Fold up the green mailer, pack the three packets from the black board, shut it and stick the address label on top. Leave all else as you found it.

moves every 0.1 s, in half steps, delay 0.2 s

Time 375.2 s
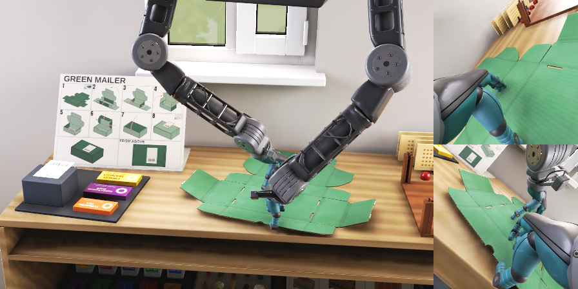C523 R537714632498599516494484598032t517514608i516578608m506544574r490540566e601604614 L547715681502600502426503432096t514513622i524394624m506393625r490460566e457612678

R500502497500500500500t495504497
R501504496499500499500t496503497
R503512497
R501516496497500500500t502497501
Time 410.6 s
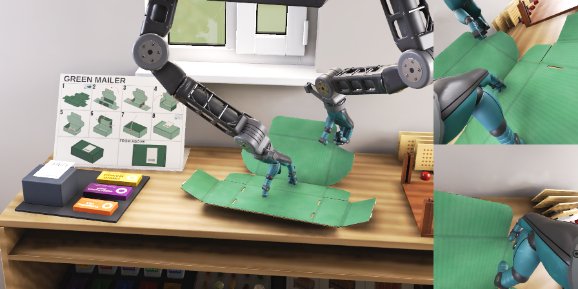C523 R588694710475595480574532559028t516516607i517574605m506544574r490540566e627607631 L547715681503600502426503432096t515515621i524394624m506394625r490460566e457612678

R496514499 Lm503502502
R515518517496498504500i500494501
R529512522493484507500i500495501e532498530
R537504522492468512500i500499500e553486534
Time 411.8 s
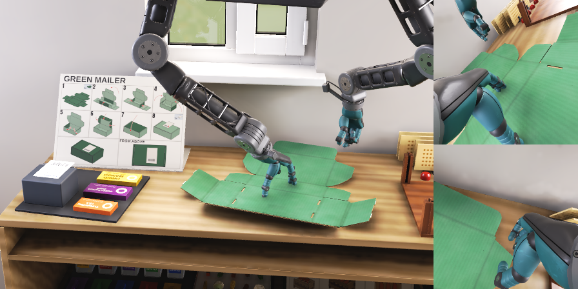C523 R598697716473588461544547577030t516516607i516577607m506544574r490540566e640603642 L547715681502600501426503432096t515513622i524394624m506393625r490460566e457612678

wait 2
Rt500500501i500501502m500499501
Rt502496508i500507510m500500512
Rt503487515i502518516m499514535
Rt499477515i505524514m499537547
Rt498477509i507519507m500558538 Lm503505503
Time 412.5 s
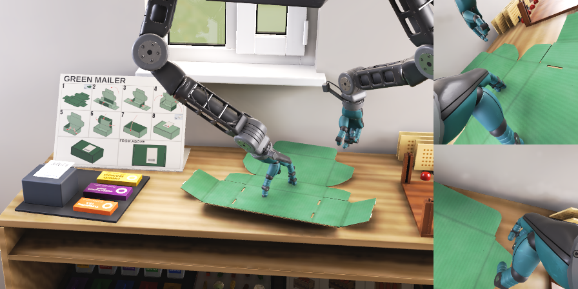C523 R598696716473588461544547577034t517514612i516582614m506543581r490540566e640603642 L547715681502600501427502432096t515513622i524394624m506393625r490460566e457612678

Rt499485502i506509501m501545518
Rt499494499i504502499m501527502
Rt499498499m501512499
hold
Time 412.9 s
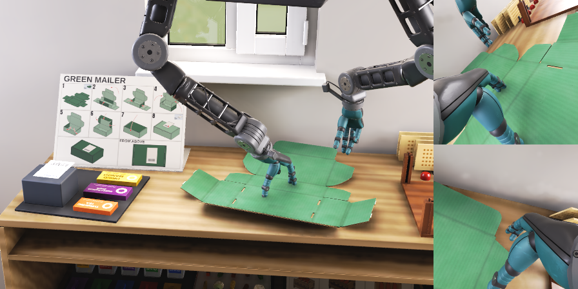C523 R598696716473588461544547577096t516489624i523605625m506597626r490540566e640603642 L547715681502600501427503432096t515513622i524394624m506393625r490460566e457612678

Ri500503499
hold
hold
hold
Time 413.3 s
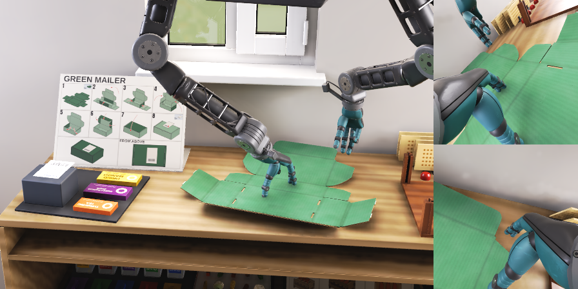C523 R598696716473588461544547577096t515488623i524602625m506606625r490540566e640603642 L547715681502600502427503432096t515513622i524394624m506393625r490460566e457612678

Lm502505502
hold
hold
hold
Lm502506503
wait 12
Lm503507502
hold
hold
hold
Lm503507503
hold
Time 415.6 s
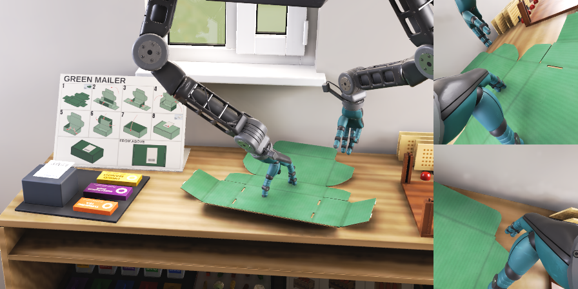C523 R598696716473588461544547577096t515488623i524604625m506606625r490540566e640603642 L547715681502600501426502432096t515514621i524394624m506393625r490460566e457612678

hold
Lm502507503
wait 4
Lm502507504
Rt500506501i500497500m500496500 Lt502489504i500505501m501509502
R501508499t500517501i500488500m500488500 L487522496t500485504i500515501m500514501
R500516503t500516501i500489500m500488500 L487506493499500501500t500485503m500512500
R496520504t500507501m500488500 L485488481496494496500t500488502i500504500
R497520506t500504500i500499499m500495500 L485474469491486486500i500502500m500505500
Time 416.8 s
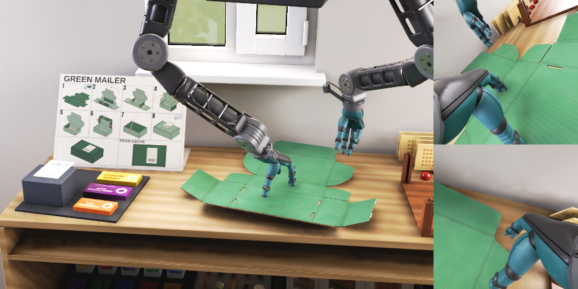C523 R598698716473588461544547577084t515498624i523595627m506599625r490540566e640603642 L547714681502600501426502432096t515512623i524405626m506395625r490460566e456612678

R500518506i500496500m500495500 L491474461488480480500t500495500m500505500
R499520504t500508500i500498500m500499500 L489486456487480479500t500489501i500507500m500506500r500500499
R497522506t500501500i500497500m500498500 L490494455487480479500t500498500i500501500m500502500
R499522507 L489498456488480480500t500490500i500505500m500504500
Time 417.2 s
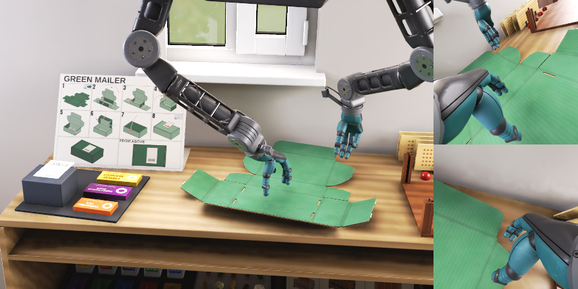C523 R598701717473588461544547576072t515504624i523591625m506591625r490540566e638605644 L544710675510599496433504426079t515500624i524408626m506405625r490460566e451609675

R499518501 L489510456488480480500t500503499i500498500m500499500
R498514496m500499500 L490524458487480482500r500500501
R498514493 L494530475491486489500m500499500
R497512494 L498528490497496494500
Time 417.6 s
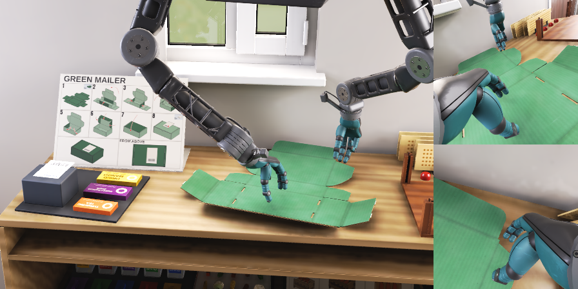C523 R597705718473588461544547577068t515506624i523588625m506589625r490540566e635607645 L542710664528595489448505415068t515493625i524412626m506410625r490460565e450608672

R498508496 L500520500
R500504497
hold
Lt498500501
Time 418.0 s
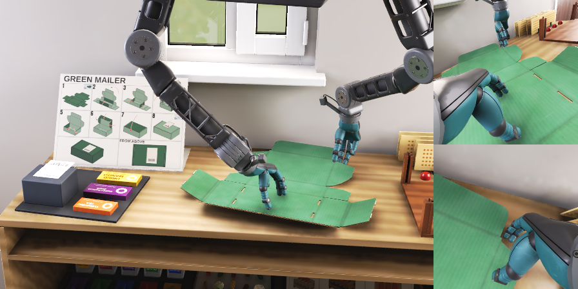C523 R596707717473588461544547577068t515506624i523588625m506588625r490540566e634607645 L542713662532594487451504413073t516497624i524410626m506409625r490460566e453609672

hold
hold
Lt498499501
R503500500
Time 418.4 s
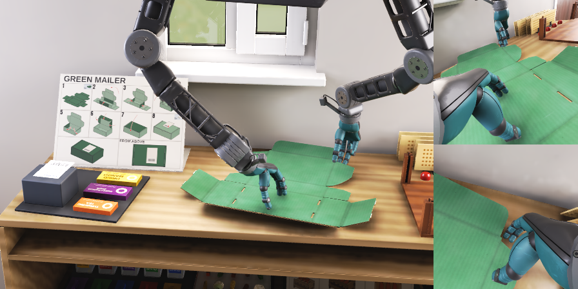C523 R597708717473588461544547577068t515506624i523588625m506588625r490540566e634607645 L542713662531594486451503413073t516497624i524410626m506409625r490460566e453609672

hold
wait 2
R497504486 L499516499503498500500
R492508470 L499514499499498501500t498500500
R491504463
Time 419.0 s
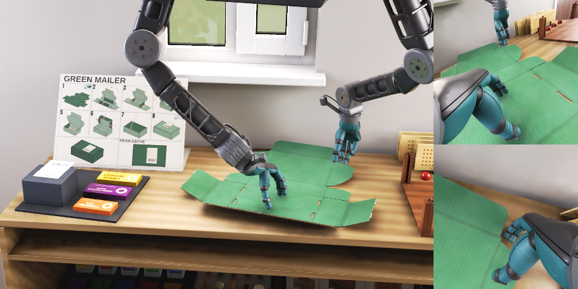C523 R597708717473588461544547577068t515506624i523588625m506588625r490540566e634607645 L542713662531594486451503413073t515497625i524410626m506409625r490460566e453609672

R491490469499498501500
R495466473497490509500 Lt498499499m499500502
R499444475495482514500
R498426470493478513500e558456489
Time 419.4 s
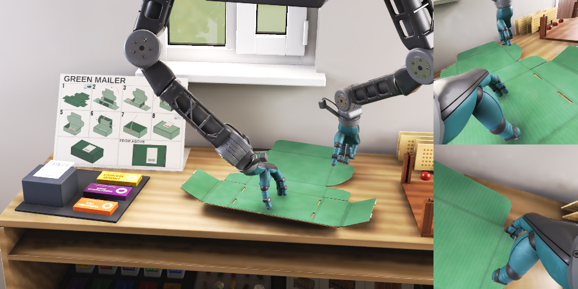C523 R595707710473588461543547577068t515506624i523588625m506588625r490540566e635606641 L543713662531594485452502413073t515497625i524410626m507409624r490460566e453609672

R493414463496478510500i500497500
R486412451499486507500 Lm499500502
R477416440502494504500i501497501
R474424431504498501500
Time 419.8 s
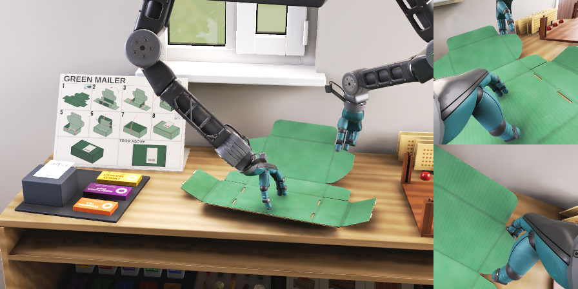C523 R594692704472584454527553581069t515506624i523590625m506588625r490540566e646597637 L543713661531594486452503412073t515497624i524410626m507409625r490460566e453608672

R471434423506500503500i501497501
R467446416506500503500i500496500
R465456409507500501500
R464468405506502500500i500496500
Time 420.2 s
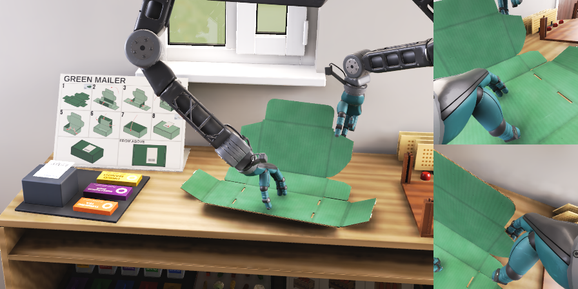C523 R589675689471585457525550583069t515506624i524590626m506589625r490540566e653585627 L542713661531594486452503412073t515497624i524410626m506409625r490460566e453609672

R462478400504500501500 Lt499499501
R461490399504500501500e501464465
R467498410503500500500
R491502478499500499500
